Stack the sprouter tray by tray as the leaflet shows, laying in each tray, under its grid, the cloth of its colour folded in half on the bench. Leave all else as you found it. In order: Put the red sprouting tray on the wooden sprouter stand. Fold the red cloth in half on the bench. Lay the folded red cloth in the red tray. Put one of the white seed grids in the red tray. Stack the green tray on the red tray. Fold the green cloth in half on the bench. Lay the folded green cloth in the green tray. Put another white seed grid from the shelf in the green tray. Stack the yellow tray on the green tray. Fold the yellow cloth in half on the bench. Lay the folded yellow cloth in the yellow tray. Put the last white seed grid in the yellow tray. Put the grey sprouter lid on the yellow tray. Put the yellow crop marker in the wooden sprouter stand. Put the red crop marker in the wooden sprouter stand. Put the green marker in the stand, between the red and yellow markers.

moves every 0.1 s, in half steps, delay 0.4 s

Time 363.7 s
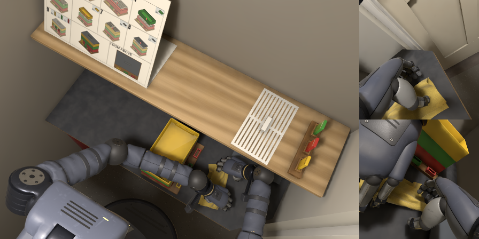C570 R559838316501600499414501550061t515509625i521585625m504584625r487583622l472584609e558783233 L546839286501600500410501543052t515487624i521420625m504420626r487420622l472417610e450778323

Rt500499500i500499500
hold
hold
R500506500t500497500i500502500m500502500r500502500l500501500 L499506498t500501500i500499500m500499500r500499500l500499500
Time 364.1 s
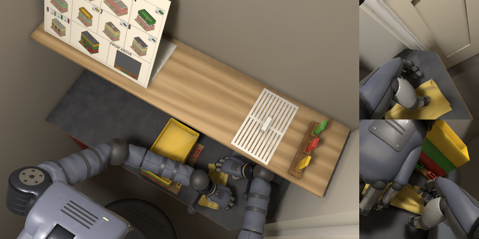C570 R558836315500600499411501545057t515511625i521584625m504583625r487583621l472586609e559782234 L547837287501600500409501540052t515487624i521420625m504420626r487419622l472417610e451777323

R500514500499502498500 L502514499
R501524497i500501500l500501500 L503522498499500498500
R500528496498500497500 L503526498i500499500
R501526497 L502524499499500498500
R499520498501500497500 L502516499499500498500
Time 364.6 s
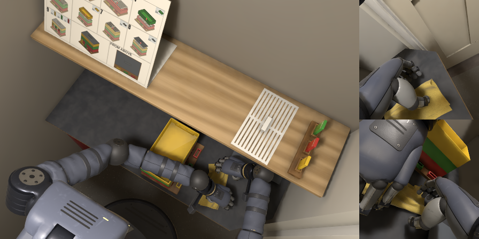C570 R558837315500600499411501545058t515510625i521584625m504583625r487584621l472586609e559782234 L547838287501600500409501540053t515487624i521420625m504419626r487419622l472417610e451777323

L500508500
L500502500
hold
hold
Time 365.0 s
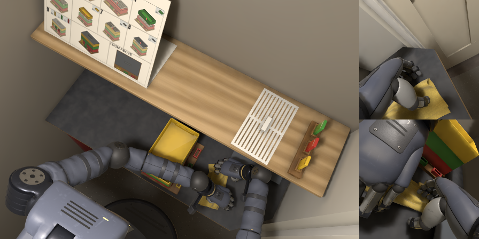C570 R558843315502600498411503545060t515509625i521584625m504584625r487585621l472587609e557783234 L548843286502600499408502540054t515487624i521419625m504419626r487418622l472416610e451779320

hold
R500502500 L500502500
hold
R500502500
R500502500
R500502500
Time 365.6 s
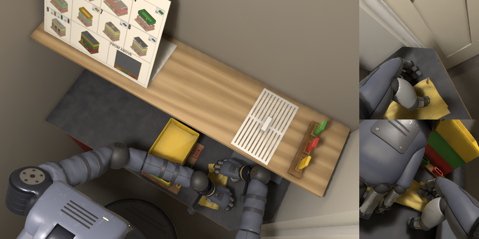C570 R558844315503600499411503545060t515509625i521584625m504584625r487585621l472587609e557784234 L548844286502600499409502540054t515487624i521419625m504419626r487418622l472416610e451779320

R500502500
L500502500
hold
hold
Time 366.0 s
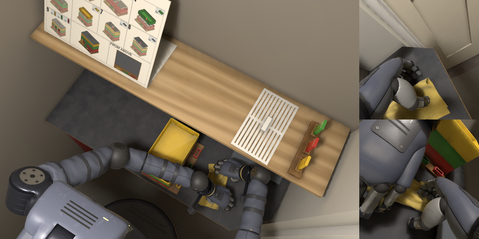C570 R558844315503600499411503545060t515509625i521584625m504584625r487585621l472587609e557784234 L548844286502600499409502540054t515487624i521419625m504419626r487418622l472416610e451779320

hold
Rt500492500i500509500m500509500r500508500l500507498 Lt500504500i500496500m500495500r500496500l501497500
R498502501i500510500m500510500 L498500501
R496502500i500511500m500511500 L498502501t500504500m500496500r500496500l500497500
Ri500507499m501507499
R496502500i500504499 L498502501
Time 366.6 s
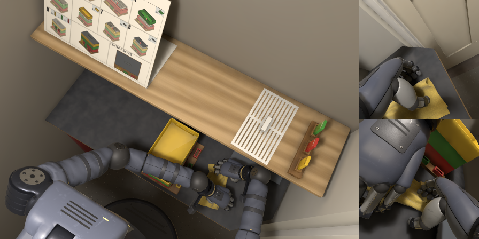C570 R558844315503600499411503545061t515509625i521585625m504585625r487585621l472587609e557784234 L548844286502600499408502540054t515487624i521419625m504419626r487418622l472416610e451779320

R496502500m501504500 L498504501
R496500500i500498500 L498502501
R496502500i500496501m500501501 L496502500t500502500
R496502500
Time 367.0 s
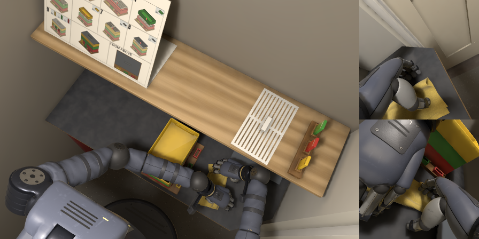C570 R558844315503600499411503545079t515501625i521596625m504594625r487593621l472594607e557784234 L548845286502600499409502540062t515491624i521415625m504414626r487414622l472412610e451779320

Rm500499501
R497502499 L498502501
Ri500499500
Rm499500500 Lt501503500
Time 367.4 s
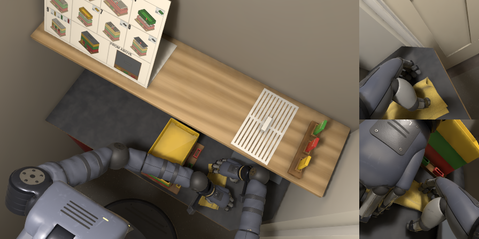C570 R557844315503600499411503545079t515501625i521594625m505595625r487593621l472594607e557784234 L547845286502600499409502540062t515491624i521415625m504414626r487414622l472412610e451779320

R499502498497500499500
hold
R500502500m501500500
hold
Rm501499501
R497502502 L498500501
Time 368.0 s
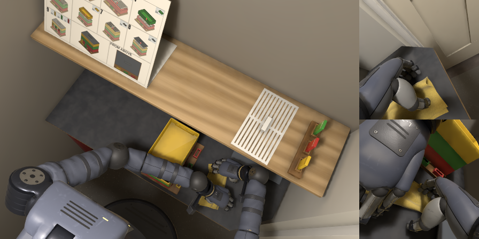C570 R556844315503600499411503545077t515501625i521592626m503593625r487593621l472594607e557784234 L547845286502600499409502540062t515492624i521415625m504414626r487414622l472412610e451779320

R495502503 L497500502
R494504501 L497502502
R492502502 L497500502
R492502502m500502500
R492502502 L497500502
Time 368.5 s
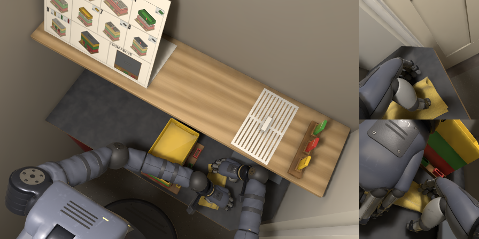C570 R556844315503600498411503545076t515501625i521592626m504592626r487593621l472594607e556784234 L547845287502600499409502540063t515492624i521415625m504414626r487414622l472412610e451779320

R492502502m500503500
R495502503m500503500 L498502501
R497502502 Lt499501501
Rm501504500 Lt499500501
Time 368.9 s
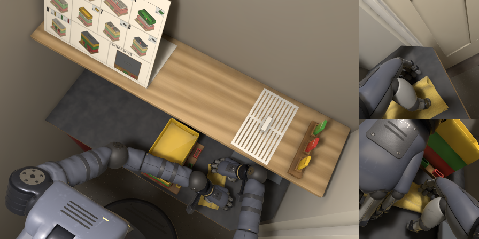C570 R555844315503600498411503545075t515501625i521592626m504590626r487593621l472594607e556784234 L547845287502600499409502540063t516493624i521415625m504414626r487414622l472412610e450780321

hold
hold
Rm500503500
R500498500t500507500i500493500m499492500r500491500l500489502 L499500503t500496499i500505500m500505500r500505500l500503499
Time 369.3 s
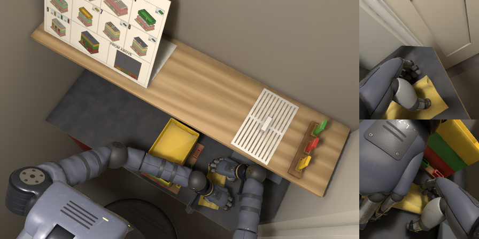C570 R554844316503600498411503545076t515501625i521592626m504591625r487593621l472594607e556785234 L546845287502600499409502540064t515493625i521415625m504414626r487414622l472412610e450780321

R500494500500500500500t500511500i500489500m499489500r500488500 L499496503t500493499
R501486502i500489500m500489500 L499488503t500493499i500505500m500505500r500505500l500503499
R501478502t500503500i500496500m500495500 L500480500t500496500i500503500m500504500r500504500l500504500
R504476500501498502500t500503500i500498500m500498500 L502478499500500500500m500502500r500507500l500508500
R510478497502498503500t500501500i500499500r500495500l500495500 L505478497501498502500t500494500i500504500m500503500r500507500
R514482496502498503500t500506500i500496500m500498500r500495500 L507482496t500499500i500501500m500501500r501500500l501500500
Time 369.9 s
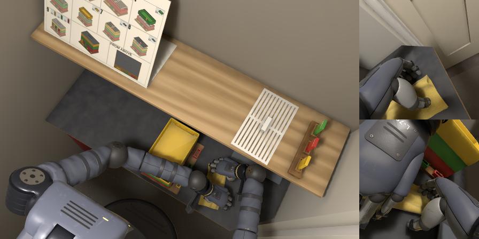C570 R554844316503600498411503545065t515506625i521586626m504586625r487586622l472585609e556785234 L546844287502600499408502540057t515489625i521418625m504418626r487417622l472415609e449780321

R515488498502498503500t500500499i500499500m500499500r500501500l500501500 L507488496501498502500r500497500l500497500
R509492499t500505500i500497500m500498500 L503494498
Rt500499500i500501500m500501500
Rm500501500 L499498498
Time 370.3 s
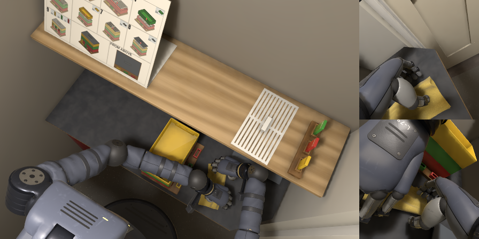C570 R555839316502600499410502544054t515512625i521581626m504581625r487580622l472582609e557783234 L546840287501600499408501540049t515485625i521422625m504421626r487424622l472423609e450779322

Ri500502500
hold
hold
hold
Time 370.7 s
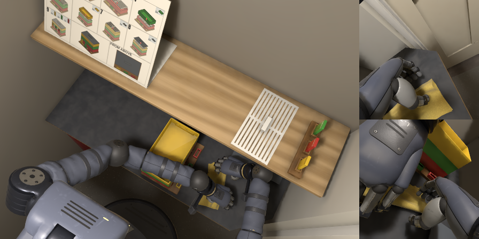C570 R557837315500600500410500544049t515515624i521578626m504579625r487581621l472583609e558782234 L547838287500600500408500539048t515484624i521422625m504422626r487422622l472420609e451778322

hold
R499504503500494500500t500504500i500498500m500499500r500498500l501499500 L503502505501498502500
R499508505501488502500t500508499i500496499m500498499 L507504508501494502500
R500514507501484502500t500503500i500498500m500499500 L508508507501492502500
R500518507501484502500t500498500i500501500m500499500l500499500 L506514506499492503500
R499520503501488502500i500502500 L503518505
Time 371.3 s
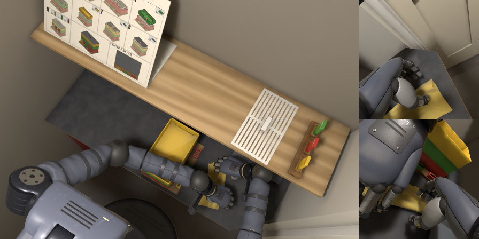C570 R557837315500600500410500543052t515514625i521580626m504580625r487581621l472583609e558783234 L547838287500600500408500539048t515484624i521422625m504422626r487421622l472420609e451778322

R498520501i500501500 L501520502
R500518500 L500518500
R500514500 L500514500
R500506500
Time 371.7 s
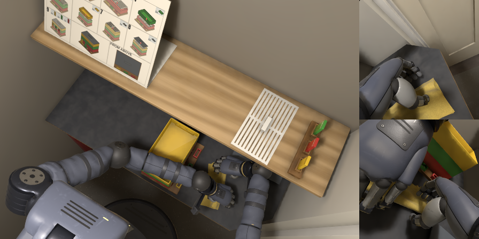C570 R556841317499600500406499533047t515517624i521578625m504579625r487579622l473581609e558782238 L549841288499600500406499534048t515484624i521422625m504422626r487421622l472420609e452778320

hold
hold
R500502500 L500502500
R500504500 L500504500
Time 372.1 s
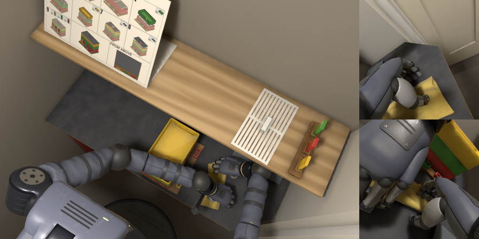C570 R557844317498600501405498532049t515515624i521579625m504579625r487579622l473581609e557783240 L549844288498600500406499534048t515484624i521422625m504422626r487421622l472420609e453779319

R500506500 L499504498
R500508500 L500504500
L500506500
hold
L499506503m500499500
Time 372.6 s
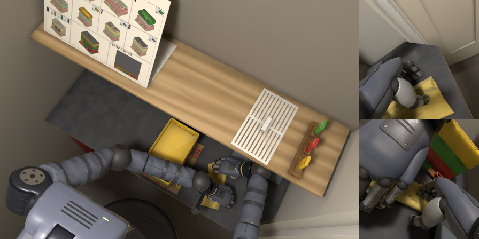C570 R557845317498600501405498532049t515515624i521579625m504579625r487579622l473581609e556783240 L549845288499600500406499534048t515484624i521422625m504422626r487421622l472420609e453779318

hold
L498508501
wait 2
R500504500499500498500t500505500i500495500m500496500r500495500l500495500 L499504503t500495500i500505500m500504500r500505500l500506500
R500502500 L499502503500500500500m500505500
R502500499t500505500i500495500m500495500r500495500l500495500 L499498503t500495500r500505500l500506500
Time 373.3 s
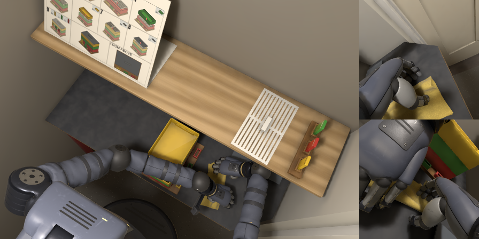C570 R556845317498600501405498532049t515515624i521579625m504579625r487579622l473581609e556783240 L549845288499600500406499534048t515485624i521422625m504422625r487421622l472420609e453779318

R502498499t500504500i500495500m500495500r500495500l500495500 L500496500t500495500i500505500m500505500r500505500l500505500
R502494499t500504500i500495500m500496500r500495500 L503494501t500495500i500505500m500504500r500505500l500503500
R503494498499502498500t500504500i500496500m500496500l500497500 L502494499t500496500r500503500
R503494498i500499500m500499500r500495500l500496500 L503494498i500501500m500501500r500505500l500504500
R503498498t500507499i500497500m500498500r500495500l500495500 L503498498t500493499i500503500m500502500r500505500l500505500
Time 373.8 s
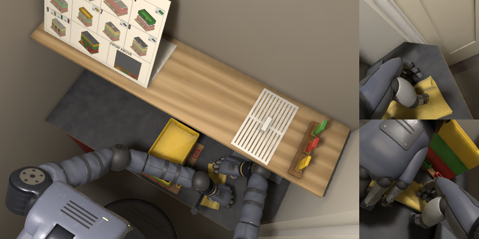C570 R557845317499600501405499532040t515519624i521574625m504574625r487574622l473576609e556783240 L549845288499600500406499534039t515481625i521427625m504427625r487427622l472426609e452779318

R503502498t500502500i500499500m500500501 L504502500t500498500i500501500m500501500r500504500l500504500
R502504499t500505499i500496499m500498500r500497500l500497500 L502506499i500501500r500497500l500497500
R500506500t500498500i500501500m500500501r500504500l500504500 L500506500t500502500i500499500r500496500l500496500
R500506500i500501500m500500499l500504500 L498506501
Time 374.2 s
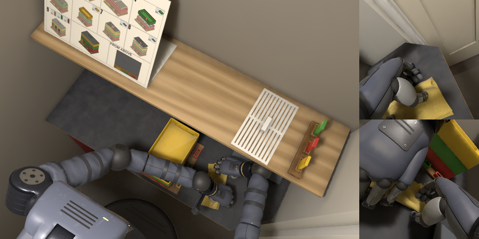C570 R557844317500600500406500533032t515523624i521570625m504570625r487568622l472571609e557783240 L550844288499600500406499534031t515477625i521431625m504430625r487432622l472430609e453779318

R500504500m500501500
L500502500
hold
hold
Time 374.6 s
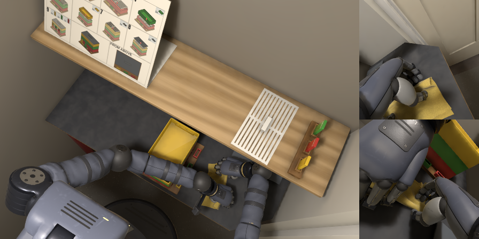C570 R558845316499600500406499533027t515527624i521568625m504569626r487567622l472570609e557783240 L550845288499600500406499534028t515475624i521432625m504431625r487431622l472429609e453779318

hold
R500504500 L500502500
L500504500
R500504500i500501501 L500506500t500500501
R500506500
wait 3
